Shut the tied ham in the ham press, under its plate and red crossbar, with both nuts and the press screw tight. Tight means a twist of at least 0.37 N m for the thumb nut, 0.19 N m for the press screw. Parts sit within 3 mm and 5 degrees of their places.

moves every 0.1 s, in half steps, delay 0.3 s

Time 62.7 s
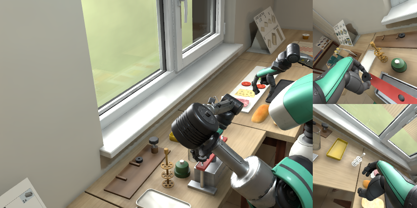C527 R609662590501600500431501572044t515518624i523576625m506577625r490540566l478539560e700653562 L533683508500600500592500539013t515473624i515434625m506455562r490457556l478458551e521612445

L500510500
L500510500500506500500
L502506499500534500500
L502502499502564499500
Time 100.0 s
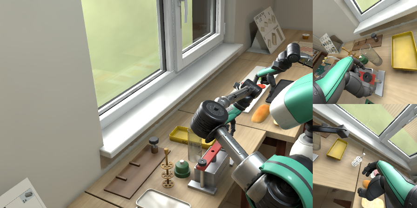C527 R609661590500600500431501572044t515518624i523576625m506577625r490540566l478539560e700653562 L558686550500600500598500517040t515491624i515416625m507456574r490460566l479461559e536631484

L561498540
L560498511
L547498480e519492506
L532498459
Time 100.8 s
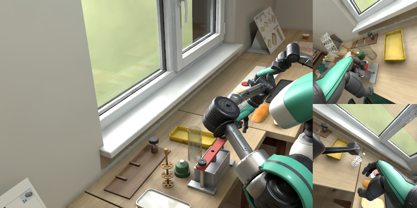C527 R609661591500600500431501572044t515518624i523576625m506577625r490540566l478539560e700653562 L572686553500600500599500517038t515491624i517419626m507456574r490460566l479461559e546631491

L454500521i499492500
L469500540i500493500
L498500548i501496500
L523500542i501500500
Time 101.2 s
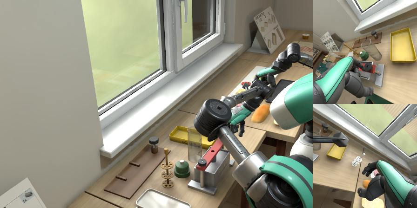C527 R609661590500600500431500572044t515518624i523576625m506577625r490540566l478539560e700653562 L565686547500600500599500517039t515491624i513418625m507456574r490460566l479461559e539631486

L541500522i501503500e539502519
L548500498i501505500e531494512
L540500471i501508500
L525500452i498509500
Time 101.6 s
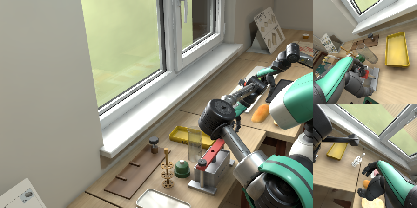C527 R609661591501600500431501572044t515518624i523576625m506577625r490540566l478539560e700653562 L565686556501600499598500518043t515491624i514409625m507456574r490460566l479461559e543633490

L497500445i495507500
L470496452i497500500
L452498478i498497500
L450502506i499496500
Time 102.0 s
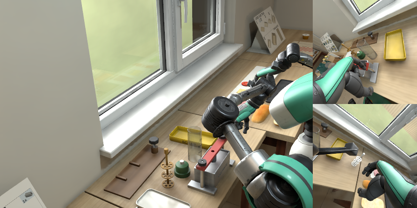C527 R609661591500600499431501572044t515518624i523576625m506577625r490540566l478539560e700653562 L572686551500600500599500516038t515491624i517420625m507456574r490460566l479461559e545631490

L464502531i499496500
L484500546i501495500
L512500548i502498500
L534500537
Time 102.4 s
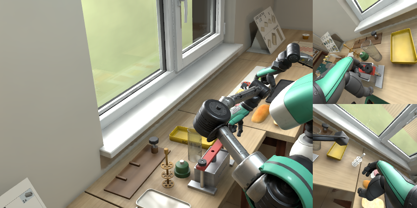C527 R609661590501600500431500572044t515518624i523576625m506577625r490540566l478539560e700653562 L563686548500600500598500518038t515491624i513418625m507456574r490460566l479461559e538631486

L547500510i502503500
L548500485i501506500e519494506
L533498461i500507500e497486492
L513498446i497507500
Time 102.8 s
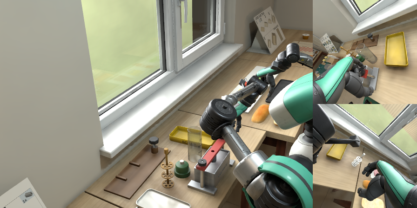C527 R609661591501600500431501572044t515518624i523576625m506577625r490540566l478539560e700653562 L566686557500600499598500518043t515491624i515410625m507456574r490460566l479461559e544633490

L482498449
L461500464i497497500
L451500494i498495500
L453500520i499492501
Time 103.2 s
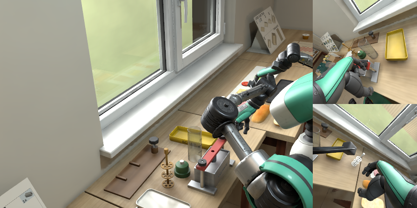C527 R609661591500600500431501572044t515518624i523576625m506577625r490540566l478539560e700653562 L571686550500600500599500517038t515491624i516420625m507456574r490460566l479461559e544631490

L471500541i500492501
L495500548i501493500
L524500540
L544500523i501501500
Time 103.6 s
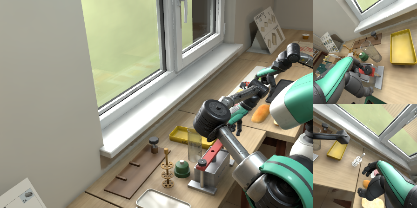C527 R609661590500600500431500572044t515518624i523576625m506577625r490540566l478539560e700653562 L564686548501600500598499517038t515491624i513419625m507456574r490460566l479461559e538631486

L549500496i501502500
L544500473i501507501e509490499
L530500449i498512501
L512498435i496516501
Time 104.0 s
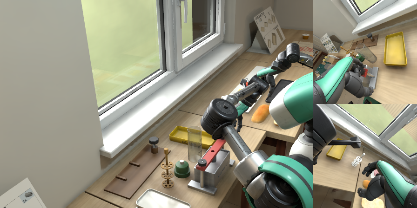C527 R609661591501600500431501572044t515518624i523576625m506577625r490540566l478539560e700653562 L567686557500600499598500518044t515491624i515407625m507456574r490460566l479461559e545633491

L479498436i494515500
L447500454i493508499
L427504491i493501499
L430508526i496499500
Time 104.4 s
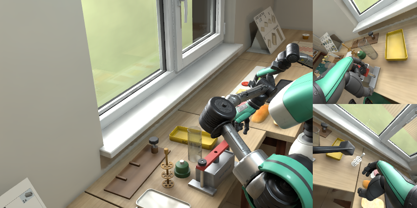C527 R609662591500600499431501572044t515518624i523576625m506577625r490540566l478539560e700653562 L571686550500600501599500515038t515491624i522419626m507456574r490460566l479461559e543631489

L456508532i499495500
L485502516i501494500
hold
hold
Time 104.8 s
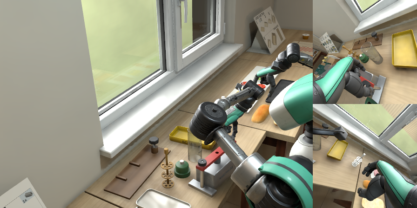C527 R608661590501600500431500572044t515518624i523576625m506577625r490540566l478539560e700653562 L558687549501600500599499517037t515491624i514421625m507456574r490460566l479461559e535632484

hold
hold
hold
hold
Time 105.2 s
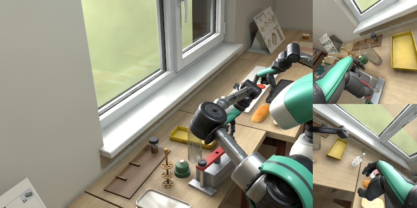C527 R609661590500600500431501572044t515518624i523576625m506577625r490540566l478539560e700653562 L557687550500600500598500517040t515491624i515416625m507456574r490460566l479461559e535632485

hold
L503500500
L501500502
hold
hold
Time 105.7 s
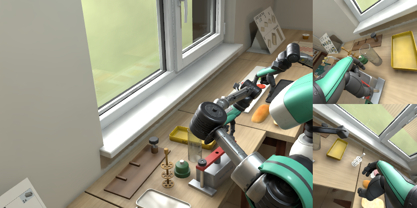C527 R609661590501600500431501572044t515518624i523576625m506577625r490540566l478539560e700653562 L557687550500600500598500517040t515491624i515416625m507456574r490460566l479461559e535632485

hold
L500478497
L505460496e508478494
L520464483e506476491
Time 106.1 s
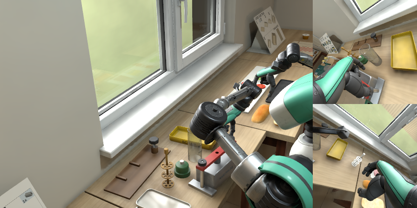C527 R609661590501600500431501572044t515518624i523576625m506577625r490540566l478539560e700653562 L557687550500600500598500517040t515491624i515416625m507456574r490460566l479461559e535632485

L534486473
L536506471
L528518477
L516524488
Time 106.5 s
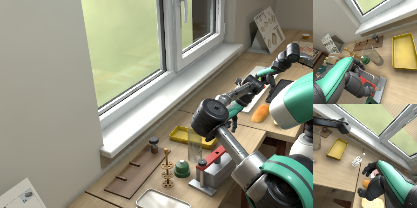C527 R609661590500600500431501572044t515518624i523576625m506577625r490540566l478539560e700653562 L560681548501600500599500517040t515491624i515416625m507456574r490460566l479461559e536629484

L505526496
L500518500
hold
hold
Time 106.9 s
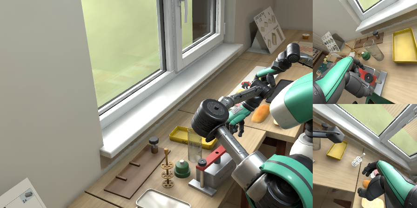C527 R609661590501600500431501572044t515518624i523576625m506577625r490540566l478539560e700652562 L565685544500600500598500517040t515491624i515416625m507456574r490460566l479461559e536630484

hold
L500500500500502500500t500494500i500506500
Lt500488500i500512500
Lt500488500i500512500
Lt500490500i500512500
L500498500500502500500t500491500i500512500
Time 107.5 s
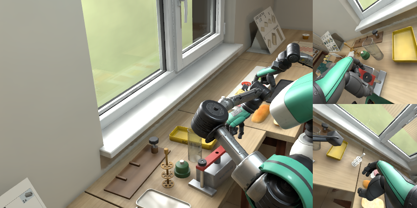C527 R609661590500600500431501572044t515518624i523576625m506577625r490540566l478539560e700652562 L565686544500600500598500517040t515491624i515416625m507456574r490460566l479461559e536631485

L500498500500504500500t500491500i501511500
L500498500500512500500t500490500i500505500
L499500498500524500500t501482494i503519493m500500499r500500499l500500499e495476484
L499500498500542500500t504462483i507538480m500500497r500500497l500500497e496452468
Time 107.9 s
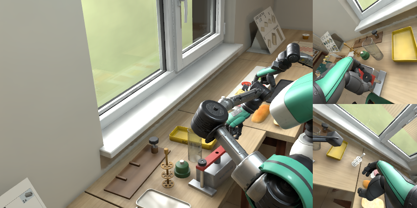C527 R609661590500600500431501572044t515518624i523576625m506577625r490540566l478539560e700652562 L565687544500600499599500516017t515477624i515432625m507456574r490460566l479461559e536631485

L499500498500558500500t507449469i511549466l501500497e488452459
L500498500500566500500i511547468m500500497r500500497
L500498500500568500500t507448469i511549466m500500497r500500497l501499498
L497498500502568499500t507451470m500500497l501499498
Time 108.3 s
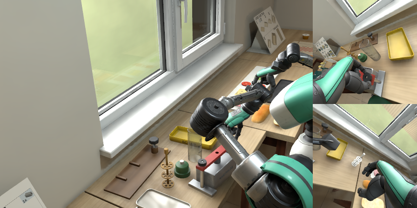C527 R609661590500600500431501572044t515518624i523576625m506577625r490540566l478539560e700653562 L565687545500600499600500499013t515474624i515435625m507456573r490460565l478461558e535626481

L496498501500568497500t506453472i512553466m500500497r500500497l500500498
L495498504500566497500i513554465m500500497r500500497l500500498
L495498504502566499500
L496498505502568499500m500500497r500499497l500499498
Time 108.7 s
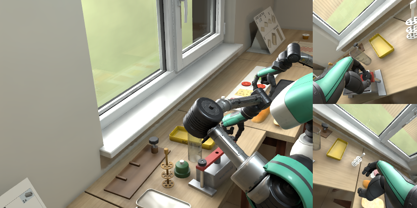C527 R609661590500600500431500572044t515518624i523576625m506577625r490540566l478539560e700653562 L566687544500600499588500453011t516470623i515432625m507456569r490460561l479460555e528624473

L498498504502568499500e457524455
L499496506500568497500m500500497l500499498
L500496507500566497500
L502496506500552497500t501454472m500499498r499499499l500499499
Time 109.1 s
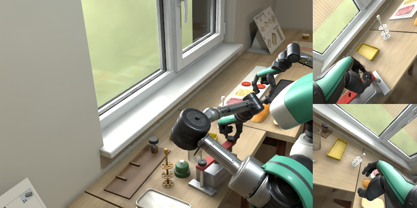C527 R609661590500600500431500572044t515518624i523576625m506577625r490540566l478539560e700653562 L565687544499600499557500418011t518470623i515432625m507456566r490460558l479460553e519628465

L504496505502534499500
L505496506502526499500
L505496506502524499500t497455473i513554464r500498499
L506496505500524497500e495506494
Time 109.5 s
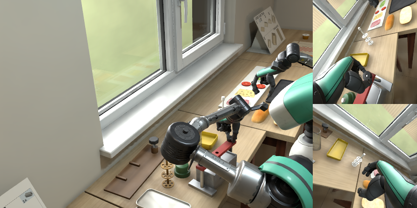C527 R608661590501600500431501572044t515518624i523576625m506577625r490540566l478539560e700653562 L564687544499600499518499402010t522469623i515432625m507456563r490459557l478459551e512633457

L507496507499524498500
L507496507499526498500t495454473i512555464
L509496506500526497500
L501500502500500500500
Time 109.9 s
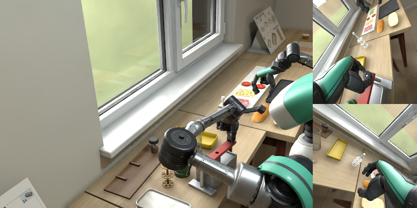C527 R608661590501600500431501572044t515518624i523576625m506577625r490540566l478539560e700653562 L564687544499600500502500400011t523469623i515432624m507455562r490457556l478458551e510636455

hold
Lt494455473i512555463
hold
hold
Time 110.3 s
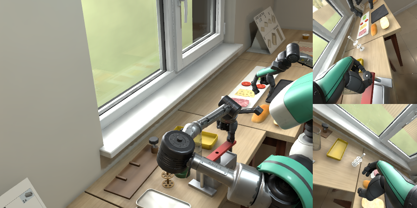C527 R608661590501600500431501572044t515518624i523576625m506577625r490540566l478539560e700652562 L564687544499600500491500400011t523469623i515432624m507455562r490457555l478458551e509637454

Lt493456473i511556462
L504498505500512500500
L504498505500522500500
L502498503499526498500
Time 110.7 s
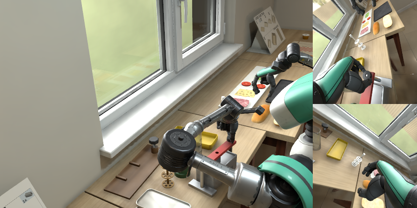C527 R609661590501600500431501572044t515518624i523576625m506577625r490540566l478539560e700652562 L564687544498600500494500400011t522468623i515431624m507455562r490457555l478458551e509636454

L504498505499526498500
L504498505499522498500
L501500502500498500500
hold
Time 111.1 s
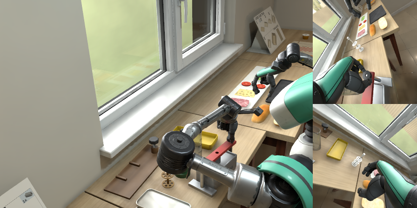C527 R609661590501600500431501572044t515518624i523576625m506577625r490540566l478539560e700652562 L564687544498600500484499401011t522468623i514430624m507455562r490457555l478458551e508638453

Lt492457474i511558461
hold
hold
L501500504500494500500
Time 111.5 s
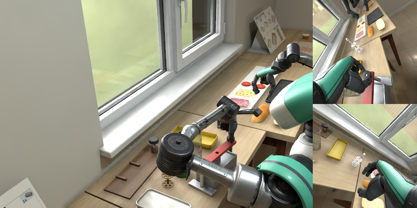C527 R609661590501600500431501572044t515518624i523576625m506577625r490540566l478539560e700652562 L564687544498600500482500402010t521468623i514430624m507455562r490457555l478458551e508639453

L498500507500484500500
L493500510500470500500
L486500515497460500500
L480500520498456501500e517478520
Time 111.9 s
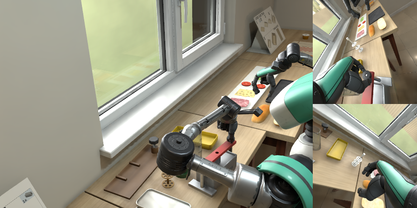C527 R609661590501600500431501572044t515518624i523576625m506577625r490540566l478539560e700652562 L564687544498600500485500401010t520468623i514430624m507455562r490457555l478458551e508639453

L473500524500460500500t496456474i509557463e516476515
L469502522500470500500e510486510
L468504521500478500500e504500509
L468506521498484501500e501506509
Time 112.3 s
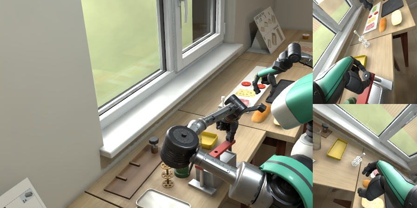C527 R609661590500600500431500572044t515518624i523576625m506577625r490540566l478539560e700652562 L563686545498600499512499401011t515469623i516431624m507455562r490457555l478458551e510635456

L471508518498488501500e502502506
L475508513t511454471i509554467e500504503
Le497506500
hold
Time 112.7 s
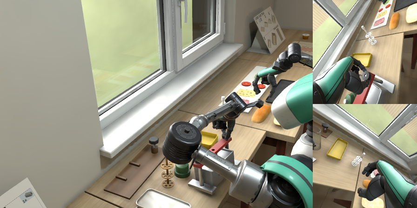C527 R609661590500600500431500572044t515518624i523576625m506577625r490540566l478539560e700652562 L560686548499600499526499403010t511468622i517431624m507455562r490457555l478458551e512633458

L486508508
hold
hold
Lt505454471
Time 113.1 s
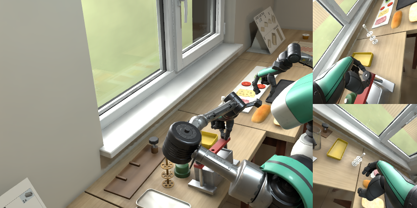C527 R609661590500600500431500572044t515518624i523576625m506577625r490540566l478539560e700652562 L559686548499600498527499404011t515468623i516431624m507455562r490457555l478458551e512633458

hold
hold
hold
hold
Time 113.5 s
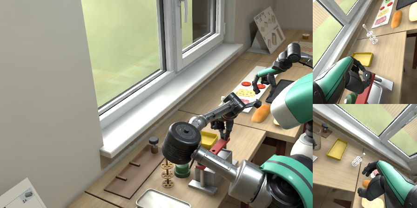C527 R609661590500600500431500572044t515518624i523576625m506577625r490540566l478539560e700652562 L559687548499600498526499404011t516469623i516431624m507455562r490457555l478458551e512634458

hold
Lt502454471
L498500501500500500500
hold
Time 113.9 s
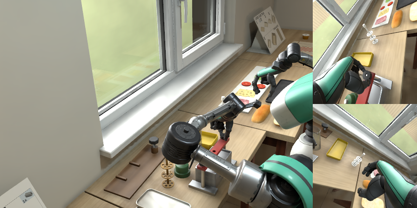C527 R609661590500600500431500572044t515518624i523576625m506577625r490540566l478539560e700652562 L558687549499600498527499404011t517469623i515431624m507455562r490457555l478458551e512634458

hold
Lt502455472i511555466
L500500500500500500500
hold
Lt501456473
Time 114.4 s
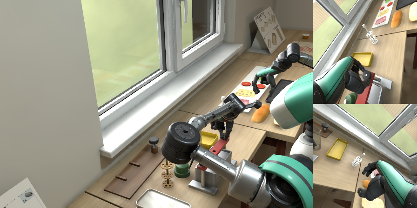C527 R609661590500600500431501572044t515518624i523576625m506577625r490540566l478539560e700652562 L559687548498600499526499403010t516468623i515430624m507455562r490457555l478458551e512634458

hold
L500500500500500500500i511557465
hold
hold
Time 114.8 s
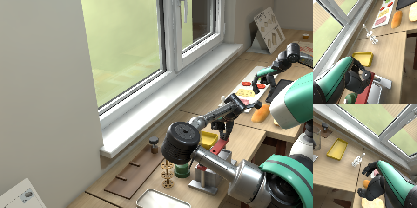C527 R609661590500600500431501572044t515518624i523576625m506577625r490540566l478539560e700652562 L559687548498600499526500404010t515467622i515429624m507455562r490457555l478458551e512634458

Lt501457473
Lt501461478i509554470
L495498504499500498500t498480492i504528492
L488498507497498500500t501500500i499500500
L488498507497498500500t500501500i500498500
L490498503t499499499i500496500
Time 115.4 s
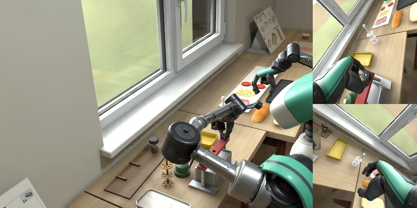C527 R609661590500600500431501572044t515518624i523576625m506577625r490540566l478539560e700652562 L559687548498600500527500404010t514467622i515429624m507455562r490457555l478458551e512634458

L490478503t498498499i500496500
L488448504500496500500t498499499i500495500
L468434514500482500500t500513500i500489501m500501505r500502504l500502504
L439442522500464500500t500516501i500489501m500502507l500501503e513474501
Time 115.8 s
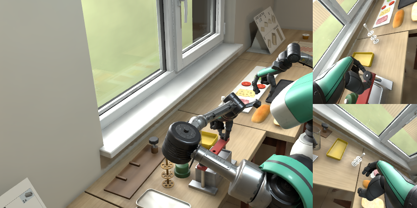C527 R609661590500600500431500572044t515518624i523576625m506577625r490540566l478539560e700652562 L558687549498600499528499404016t516472624i514428624m507455562r490457555l478458551e512634459

L411458530500450500500i500493501m499501508r500502507l501502506e514478505
L396472534500442500500i500499500m499500506l501500503e516484515
L390486536500438500500i501502500m499500505r500500502l500500503e516492523
L389494538500438500500i501503500r500500502l500500502e520496530
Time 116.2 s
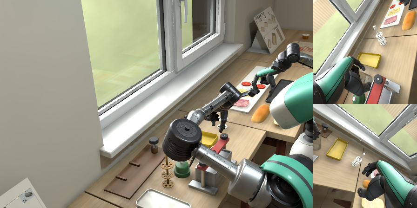C527 R609661590500600500431501572044t515518624i523576625m506577625r490540566l478539560e700652562 L551676551499600499540499408028t514480623i514418625m507456566r490458558l478460553e514630458

L389500538500438503500m500500502r500500502
L389506538500438503500
L391514537500438503500r500500502l500500501
L391522537501438502500
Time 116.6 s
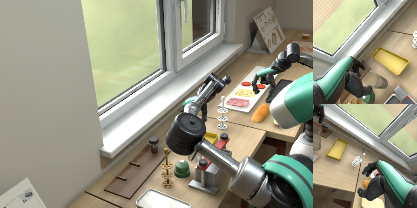C527 R609661590501600500431501572044t515518624i523576625m506577625r490540566l478539560e700652562 L529672558501600498574498433035t514487624i515418625m506457573r490459563l478460557e517628462

L399530534501442502500r500501501
L411538530500450503500l501501501
L426544527500458503500
L445554520502468503500
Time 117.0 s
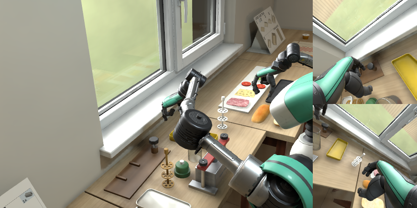C527 R609661590501600500431501572044t515518624i523576625m506577625r490540566l478539560e700652562 L506674565501600498596498471034t514487624i515419625m506456574r490459565l478460559e523632473

L463560514502478503500
L480554507e514546522
L494538502e496532505
L499518498e489514498
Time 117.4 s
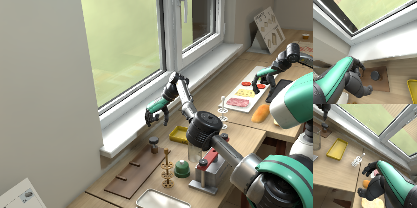C527 R609661591501600500431501572044t515518624i523576625m506577625r490540566l478539560e700652562 L490683570502600498600498501034t514487624i515419625m506456574r490460566l479461560e533642487

Le496504501
hold
hold
hold
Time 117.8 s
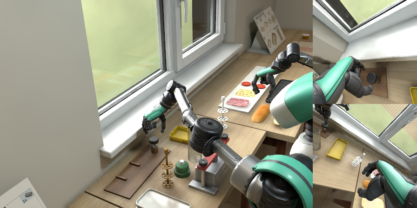C527 R609661590500600500431500572044t515518624i523576625m506577625r490540566l478539560e700652562 L488691571501600498600499505034t514487624i515419625m506456574r490460566l479461560e534649490

hold
hold
hold
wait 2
L495524496
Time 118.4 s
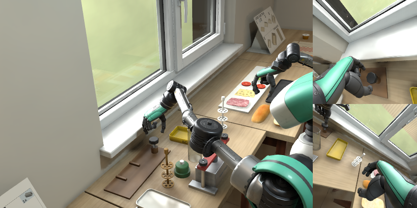C527 R609661590500600500431501572044t515518624i523576625m506577625r490540566l478539560e700652562 L488691571501600498600499505034t514487624i515419625m506456574r490460566l479461560e534649490

L492548496
L492554496
L497542500
L500522500
hold
